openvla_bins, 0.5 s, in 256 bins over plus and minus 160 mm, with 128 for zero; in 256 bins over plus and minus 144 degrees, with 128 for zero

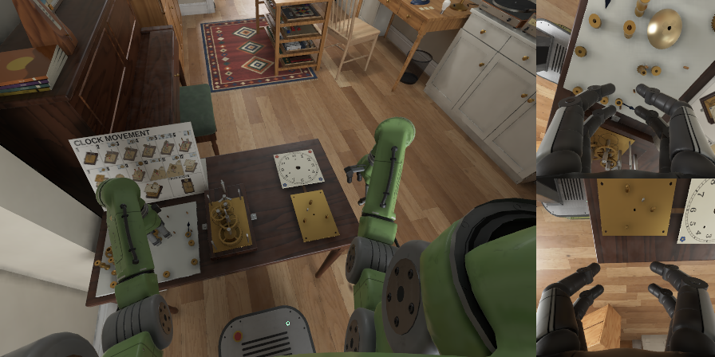R 303 36 764, 0 57 82, -22 -80 55, 69, tips 18 -43 147, 18 42 147, -18 42 147, -18 -42 146. L -364 178 780, 1 56 83, -65 -63 43, 28, tips 19 22 147, 18 -22 146, -18 -22 147, -18 22 147. Base. Camera 859, 0 -57 -82

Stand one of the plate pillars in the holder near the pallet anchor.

128 128 128 128 128 128 141 128 128 128 128 128 128 128 128 128 128 128 128 80 166 119 128 127 127 57 128 128 128 128 128 128 128 128 128 128 128 128 128 128 128
